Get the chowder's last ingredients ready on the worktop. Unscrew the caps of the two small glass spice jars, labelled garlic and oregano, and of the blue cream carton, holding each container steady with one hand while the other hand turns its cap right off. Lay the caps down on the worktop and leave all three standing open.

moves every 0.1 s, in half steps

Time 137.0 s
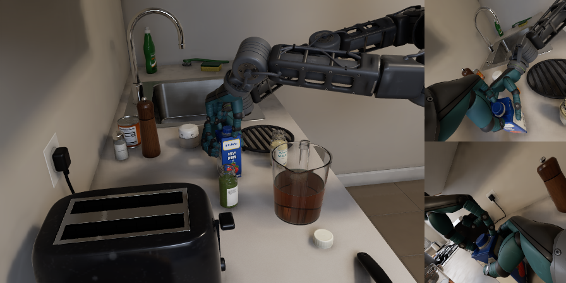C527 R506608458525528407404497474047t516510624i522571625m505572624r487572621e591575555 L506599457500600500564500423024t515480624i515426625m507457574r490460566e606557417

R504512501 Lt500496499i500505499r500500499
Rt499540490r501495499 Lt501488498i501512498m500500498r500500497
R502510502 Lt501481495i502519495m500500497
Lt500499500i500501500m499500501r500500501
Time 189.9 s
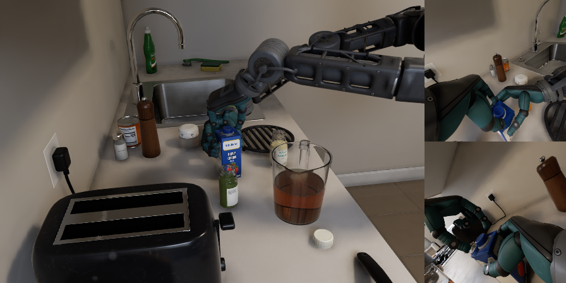C527 R506608457525528407404497474047t516510624i521572625m505572625r488572622e591576555 L507596456507595530598500480025t515481625i515426625m507456574r490460566e612556404

hold
L502504502
hold
hold
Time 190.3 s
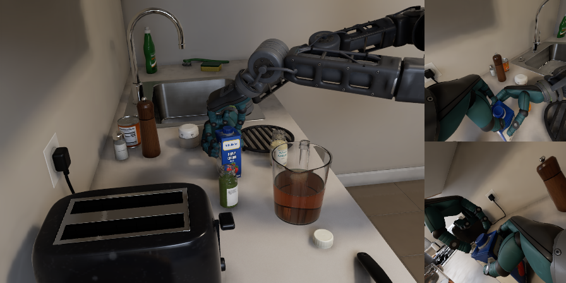C527 R506608457525528407404497474047t516510624i521572625m505572625r488572622e591576555 L507596456507595530598500480025t515481625i515426625m507456574r490460566e612556405

hold
L502504502t500494500i500505500
L500508502
Lt500494500i500505500
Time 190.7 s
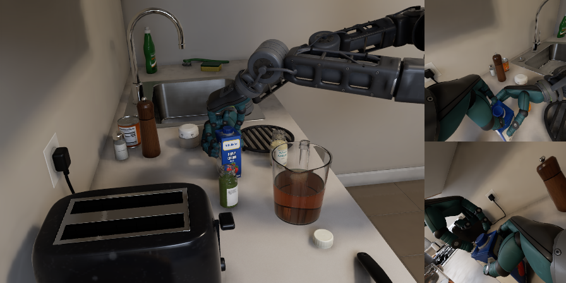C527 R506608457525528407404497474047t516510624i521572625m505572625r488572622e591576555 L507597457507595530598500480019t515477625i515429625m507456574r490460566e612556405

Lt500494500i500505500
Lt500495500i500505500
Lt500500499i500505500
L502502502i500505500
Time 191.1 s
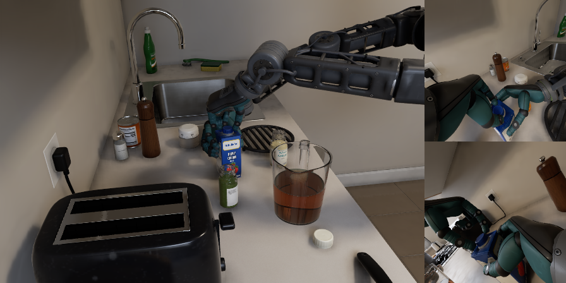C527 R506608458525528407404497474047t516510624i521572625m505572625r488572622e591576555 L507597457507595530598500480014t515474625i515434626m507456574r490460566e612556405

Lt500496499i500502499
Lt500490498i500505498m500500499r500500499
Lt501487498i501508498m500500497r500500497
Li501508498
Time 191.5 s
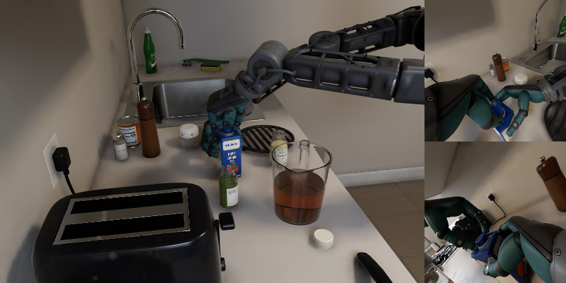C527 R506608458525528407404497474047t516510624i521572625m505572625r488572622e591576555 L507597457507595530598500480012t515474624i515436625m507456573r490460565e612556405

Lm500500497r500500497
Lt500490498m500500497r500500497
Lm500500497
L502502500t500492498i501506498
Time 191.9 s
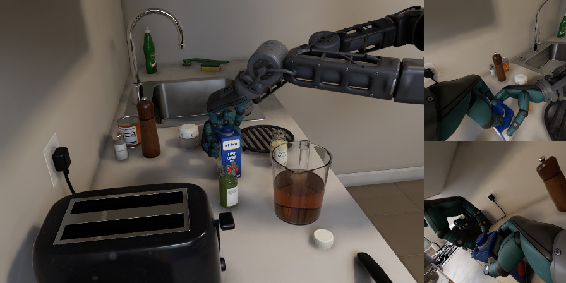C527 R506608458525528407404497474047t516510624i521572625m505572625r488572622e591576555 L507597457507595530598500480012t515473625i515436625m507456568r490459560e612556405

L502498500t500497500i500502500m500500501r500500501
L504496499t500499500i500501500m500500502
Li500501500
hold
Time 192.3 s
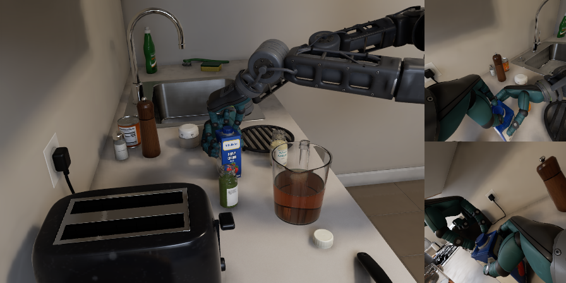C527 R506608457525528407404497474047t516510624i521572625m505572625r488572622e591576555 L507596456507595530598500480013t515473625i515434626m507456570r490459562e612556405

L502500500
hold
hold
L502498500t500495499i501504499m499500504r500500504
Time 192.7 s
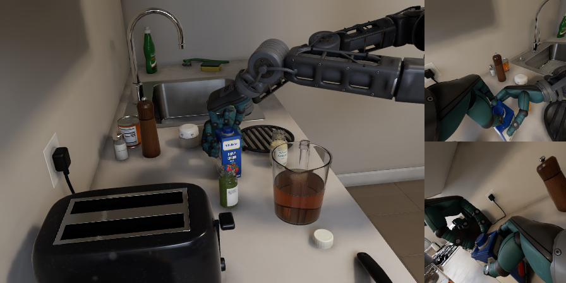C527 R506608457525528407404497474047t516510624i521572625m505572625r488572622e591576555 L507596456507595530598500480012t515473625i515435626m507456570r490459562e612556405

Lt500491498i501508498m499500502r500500502
L502498500i501508498m500500498r500499499
Lt501494498i501506498r500500497
Lt500497499i500504499m500500497r500500497
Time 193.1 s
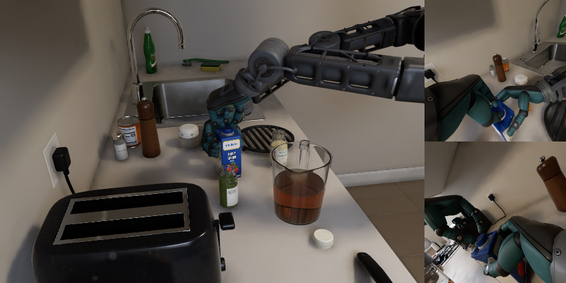C527 R506608457525528407404497474047t516510624i521572625m505572625r488572622e591576555 L507596456507595530598500480002t515465623i516440624m507456569r490459562e612556405

Lt500499500i500502500m500500497r500500497
Lm500500497
Lr500499498
Lt500501500i500501500
